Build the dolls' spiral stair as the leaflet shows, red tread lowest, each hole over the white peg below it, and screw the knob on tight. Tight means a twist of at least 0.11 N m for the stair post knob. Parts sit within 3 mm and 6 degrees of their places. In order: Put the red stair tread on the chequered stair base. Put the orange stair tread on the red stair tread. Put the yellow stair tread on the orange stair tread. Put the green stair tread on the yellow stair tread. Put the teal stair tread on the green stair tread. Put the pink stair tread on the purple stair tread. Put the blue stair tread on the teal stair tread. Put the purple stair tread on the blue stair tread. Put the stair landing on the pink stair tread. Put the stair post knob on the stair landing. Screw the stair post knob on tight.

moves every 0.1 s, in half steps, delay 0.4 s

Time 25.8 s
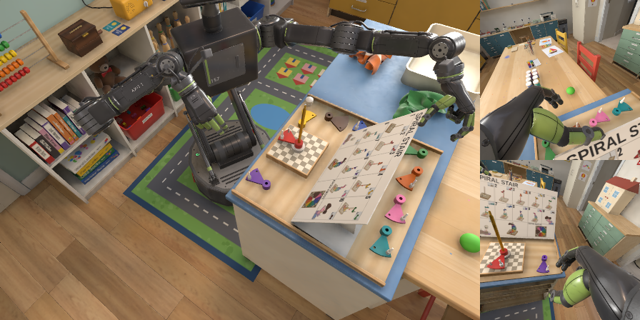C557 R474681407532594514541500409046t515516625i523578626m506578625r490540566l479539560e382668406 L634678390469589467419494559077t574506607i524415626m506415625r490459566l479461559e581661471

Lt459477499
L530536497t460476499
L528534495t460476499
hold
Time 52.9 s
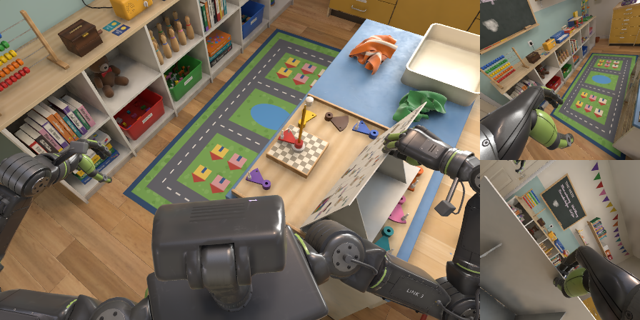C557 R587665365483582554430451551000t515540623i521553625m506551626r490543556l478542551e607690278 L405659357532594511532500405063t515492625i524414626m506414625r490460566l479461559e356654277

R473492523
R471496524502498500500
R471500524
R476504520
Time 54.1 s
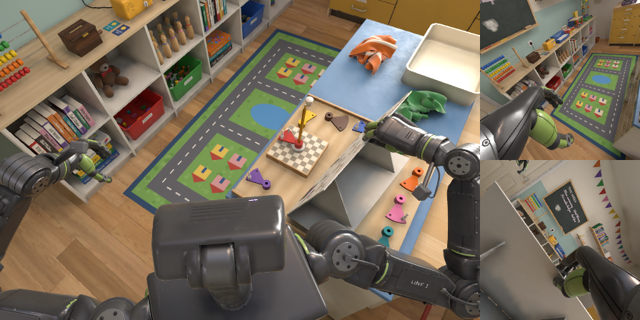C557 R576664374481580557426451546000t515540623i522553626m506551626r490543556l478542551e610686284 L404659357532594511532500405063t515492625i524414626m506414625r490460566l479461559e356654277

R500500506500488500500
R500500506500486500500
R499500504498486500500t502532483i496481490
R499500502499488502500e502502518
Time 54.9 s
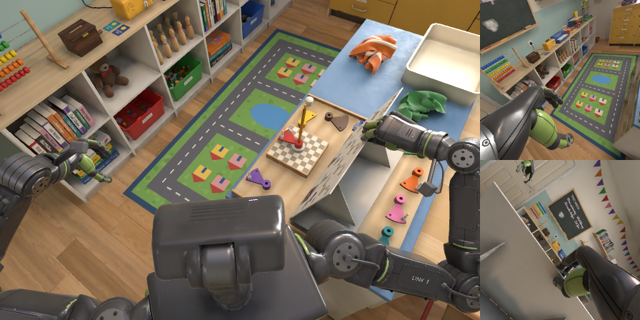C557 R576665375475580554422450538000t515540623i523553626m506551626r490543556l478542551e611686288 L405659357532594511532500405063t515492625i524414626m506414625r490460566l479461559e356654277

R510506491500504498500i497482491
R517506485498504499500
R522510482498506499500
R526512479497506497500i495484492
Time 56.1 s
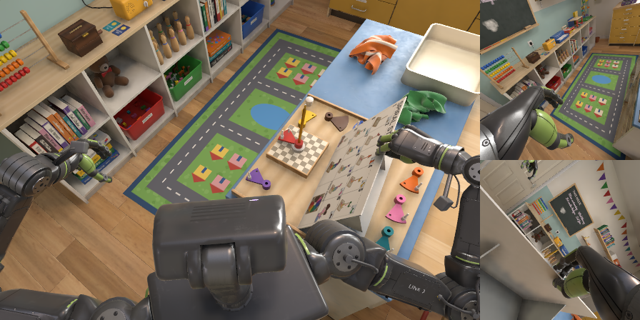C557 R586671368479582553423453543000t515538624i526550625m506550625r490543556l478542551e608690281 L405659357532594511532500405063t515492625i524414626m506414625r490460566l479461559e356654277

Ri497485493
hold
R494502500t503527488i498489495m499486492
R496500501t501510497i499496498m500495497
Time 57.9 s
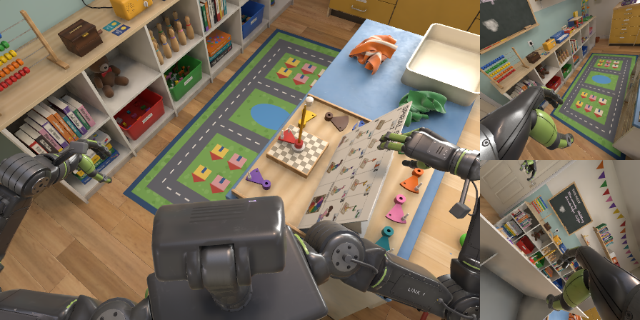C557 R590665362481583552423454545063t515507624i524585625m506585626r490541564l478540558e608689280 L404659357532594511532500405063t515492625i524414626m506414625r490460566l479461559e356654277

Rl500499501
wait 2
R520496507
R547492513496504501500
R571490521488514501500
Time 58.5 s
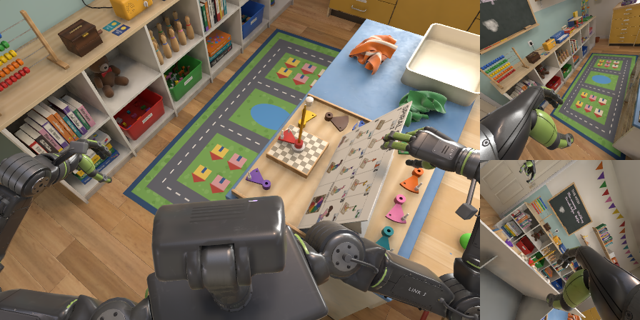C557 R590663361480583552423454545062t515508624i524585625m506585626r490540566l479539559e609688280 L405659357532594511532500405063t515492625i524414626m506414625r490460566l479461559e356654278

R589490527478524501500
R597500531470532503500
R596516536464538505500
R584542541463540509500
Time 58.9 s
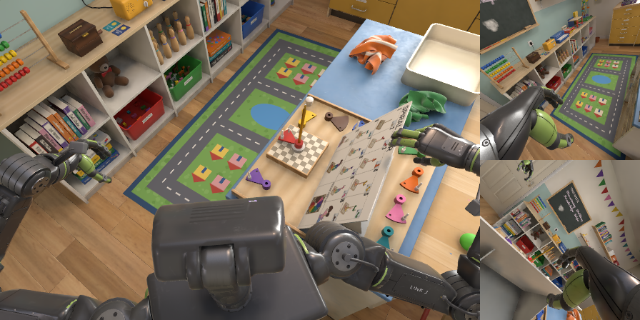C557 R597662362481584551425454548062t515508624i524585625m506585626r490540566l479539560e610686281 L404659357532594511532500405063t515492625i524414626m506414625r490460566l479461559e356654278

R572566542466540513500e508476516
R555584538467540515500e502494510
R542594537469540516500
R535600534472540519500
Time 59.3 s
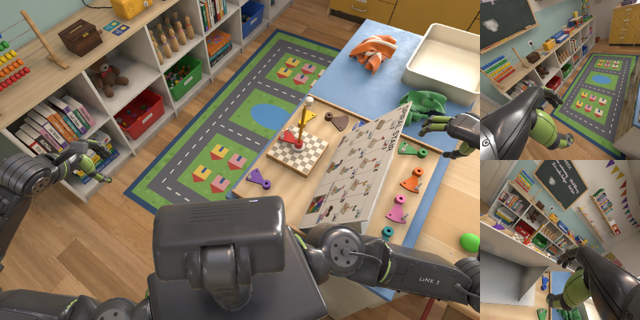C557 R618665368488594533441467573062t515508624i524585625m506585626r490540566l479539560e614674285 L405659357532594511532500405063t515492625i524414626m506414625r490460566l479461559e356654277

R533602533472540521500
R533602533475540525500
R535600532478538526500
R533594531483532523500
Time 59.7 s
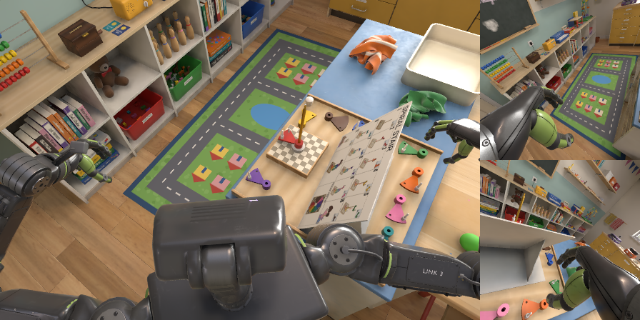C557 R630684376483598513469482593062t515508624i524585625m506585626r490540566l479539560e616671288 L405659357532594511532500405063t515492625i524414626m506414625r490460566l479461559e356654277

R528584528488524517500
R522568521494516510500
R514546515
R506522507
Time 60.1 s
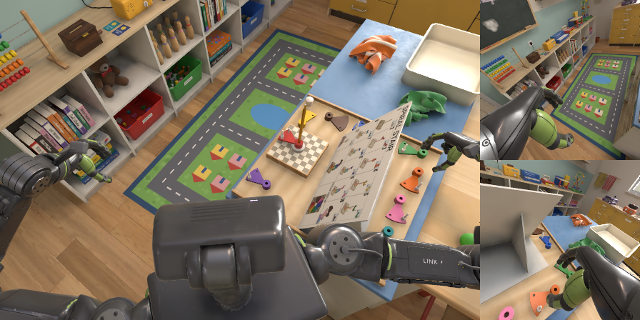C557 R636704381469595503495495600062t515508624i524585625m506585626r490540566l479539560e616670293 L405659357532594511532500405063t515492625i524414626m506414625r490460566l479461559e356654277

R500506502
hold
hold
R498526500t500507500i500493500m500494499
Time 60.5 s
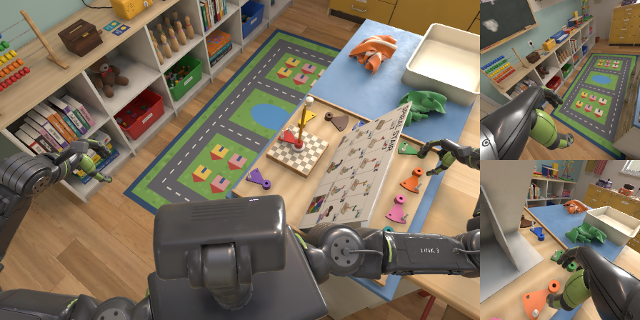C557 R642720385461592502508501600062t515508624i524585625m506585626r490540566l479539560e617672300 L405659357532594511532500405063t515492625i524414626m506414625r490460566l479461559e356654277

R498552499t500513500i500487500m500488499e495526505
R498554499t500513500i500488500m500488500e496526507
R496544501t500511500i500488500m500489500
R498528500500500500500t500509500i500488500m500489500
R498514499t500508500i500489500m500488500
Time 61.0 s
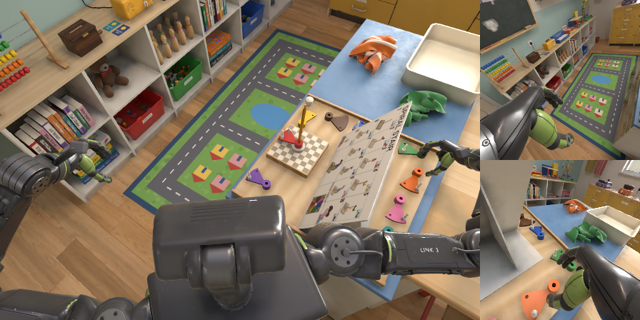C557 R642722385462592502508501600060t515509624i524584625m506584625r490540566l479539560e616673301 L404659357532594511532500405063t515492625i524414626m506414625r490460566l479461559e356654277

Rt500509500i500495500m500495500
Rt500499500i499499500m500501500
R500502498t500504499i499497499m500499499r500500499l500501499
Rt500508497i499494498m500495498r500500497l501500497
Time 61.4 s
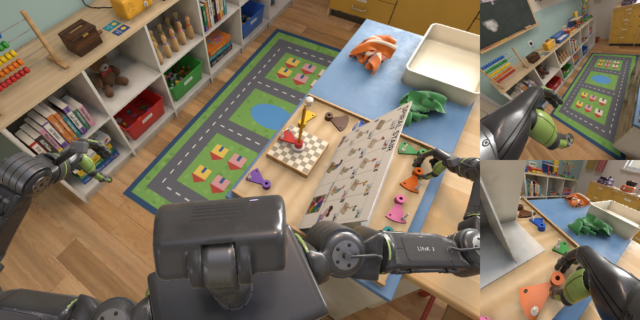C557 R641733385461592502508501600030t515524624i524567625m506569625r490540566l479539560e615677302 L405659357532594511532500405063t515492625i524414626m506414625r490460566l479461559e356654277

Rt500512497i499493498m500494498
Rt500511497r500500497l501501497
R498500500t500512497i499492498m500494498r500500497l501500497 L498498500
R498490500r500500497e500490500 L498490500e500490500
R498474500r500500497l500500498e500474500 L498474500e500474500
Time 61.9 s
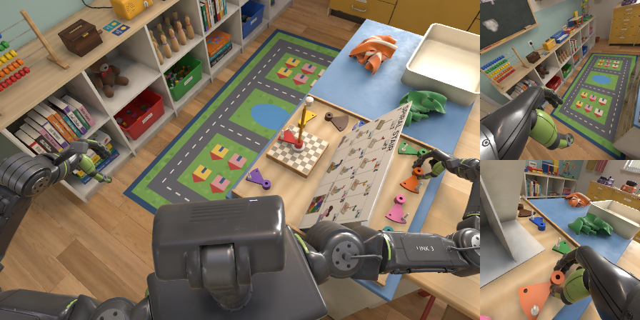C557 R641733385461592502507501600024t516526624i524564626m506565625r490540565l479539559e615677303 L405659357532594511532500405063t515492625i524414626m506414625r490460566l479461559e356654277

R498456500e500460500 L498458500e500460500
R498446500r500501497l500500498e500454498 L496450501e500454502
R498442499e501452498 L496446499e501452504
R498448499t502512497m499494498l500501498e502454500 L498452499e501456504
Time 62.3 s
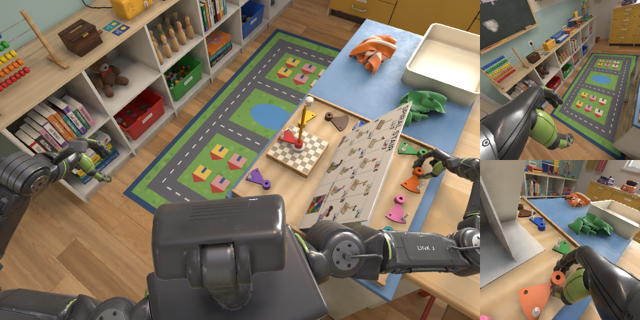C557 R641733385461592502507502600023t515526624i524563625m507565625r490540561l479539555e615676303 L405658357532594511532500405063t515492625i524414626m506414625r490460566l479461559e356654278

R498458499e500460502 L498460500e500458500
R498472500r499501499e499466504 L498474500e499464494
hold
Rr499501499l500501499
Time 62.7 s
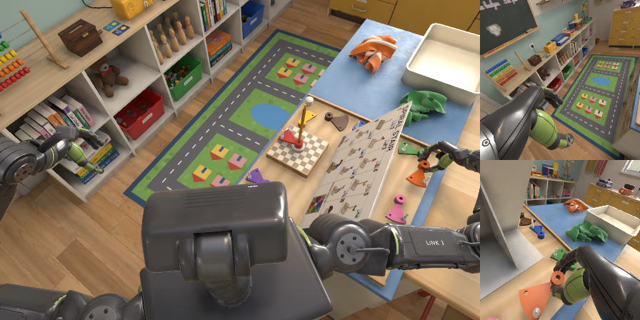C557 R641721385461592502508501600023t515526624i524563625m507565625r491540558l479539553e615667302 L405646357532594511532500405063t515492625i524414626m506414625r490460566l479461559e356644278

hold
hold
Rr500502499
R498490500
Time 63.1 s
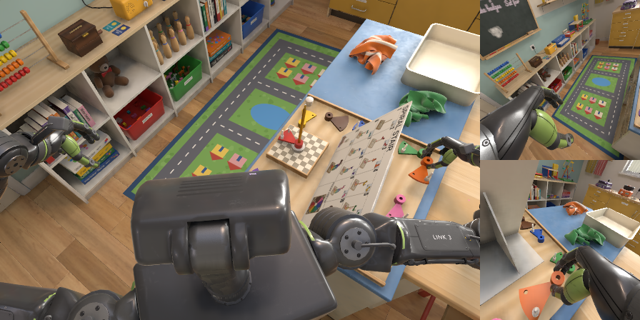C557 R641716385461592502507501600023t515526624i524563626m506564625r490541557l479540552e615660303 L405642357532594511532500405063t515492625i524414626m506414625r490460566l479461559e356637277

R498470500
R498444500
R498416499 L498498499
R498396499500502500500
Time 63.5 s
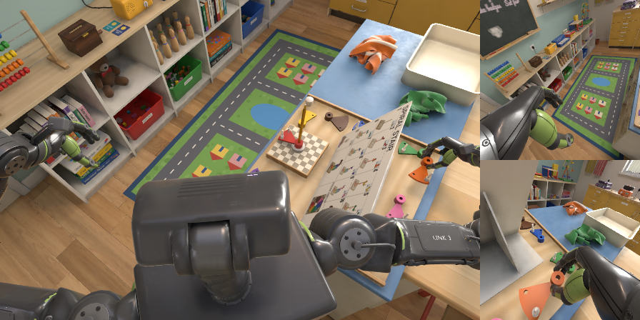C557 R641716385461592502508501600023t515526624i524563626m506564625r490543556l478541551e615660302 L405642357532594511532500405063t515492625i524414626m506414625r490460566l479461559e356637277

R498384500500504500500
R498378500500506500500
R498374500498508500500
R494376501498508500500
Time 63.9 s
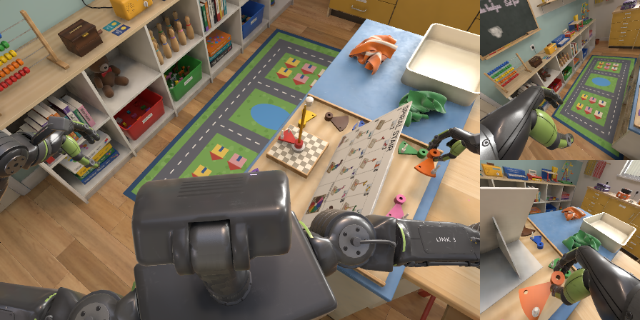C557 R642702385462592502508501600023t515526624i524563626m506564625r490543556l478541551e616656301 L405642357532594511532500405063t515492625i524414626m506414625r490460566l479461559e356637277

R481378507500508500500
R462388512500508500500
R431416521500508500500
R403446531500508500500e500498502
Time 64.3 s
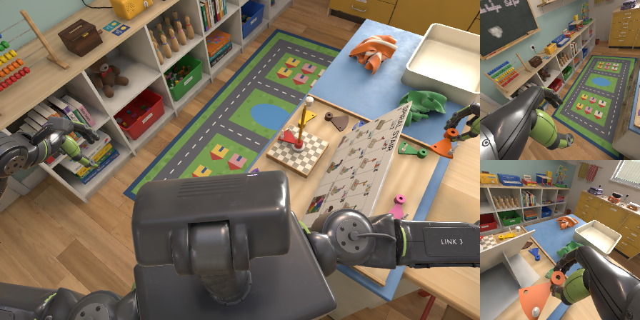C557 R642679386462592504513501599023t515526624i524563626m506564625r490543556l478541551e617649300 L405642357532594511532500405063t515492625i524414626m506414625r490460566l479461559e356637277

R387472535500508500500e500504498
R381490536500508502500e500502498
R379498536500508502500e500496508
R381500536500510500500
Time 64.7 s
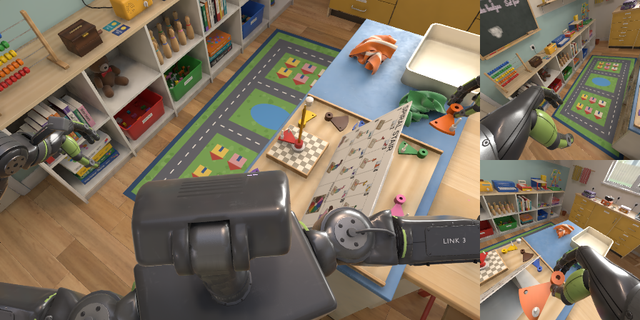C557 R634657389463592507519501598023t515526624i524563626m506564625r490543556l478541551e618644302 L405642357532594511532500405063t515492625i524414626m506414625r490460566l479461559e356637277

R381500536500510500500
R381500536500508502500
R382502538500508502500
R382506538500508500500
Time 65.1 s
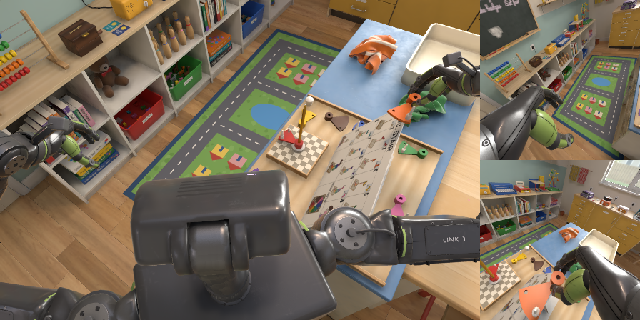C557 R609653397463592509525500597023t515526624i524563626m506564625r490543556l478541551e618644302 L405642357532594511532500405063t515492625i524414626m506414625r490460566l479461559e356637277

R382508538500508500500
R382508538500510502500
R384508537500510502500
R383510536500508500500
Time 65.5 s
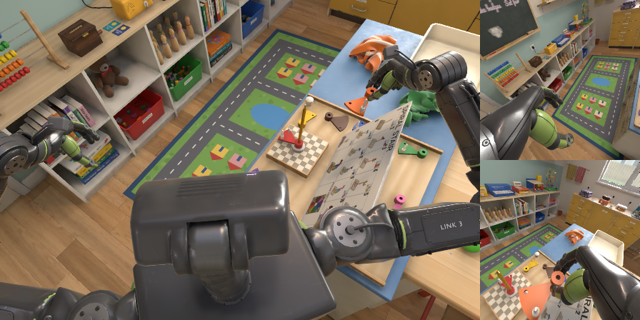C557 R583654405464593512532500595023t515526624i524563626m506564625r490543556l478541551e617641311 L405642357532594511532500405063t515492625i524414626m506414625r490460566l479461559e356637277

R383512536500508500500
R387510536500508500500e442488597
R401508531500506500500
R416504525
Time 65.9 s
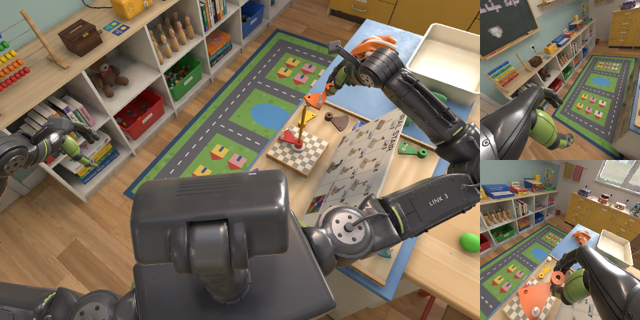C557 R557656414465592514538500593023t515526624i524563626m506564625r490543556l478541551e613638330 L404642357532594511532500405063t515492625i524414626m506414625r490460566l479461559e356637277

R436506518
R457502511
R479500505
hold
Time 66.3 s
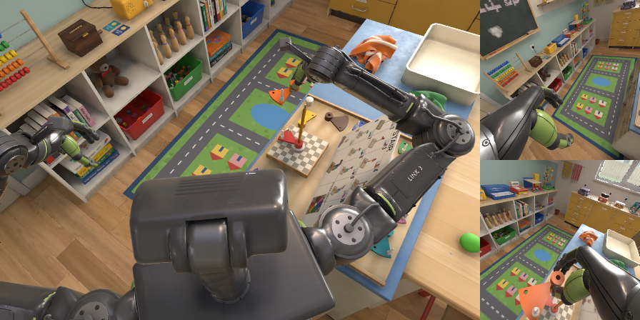C557 R531659423466593516543500590023t515526624i524563626m506564625r490543556l478541551e600636351 L404642358532594511532500405063t515492625i524414626m506414625r490460566l479461559e356637277

hold
hold
hold
R501496496
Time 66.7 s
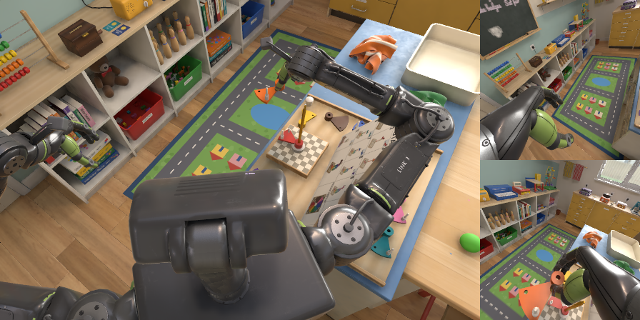C557 R522660426466593516543500590023t515526624i524563626m506564625r490543556l478541551e593636359 L404642357532594511532500405063t515492625i524414626m506414625r490460566l479461559e356637277

R503496495
hold
hold
hold
B501501499
